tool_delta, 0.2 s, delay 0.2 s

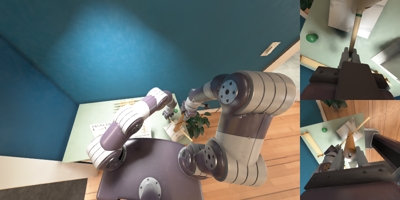R 227 608 292, 1 100 1, 13 1 -99, 37. L 151 825 385, 0 100 -2, -76 -1 -65, 13. Base. Camera 933, 0 82 57, 100 0 0

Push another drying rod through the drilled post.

R500500501500500498463 L500500497500499500510 B500500500
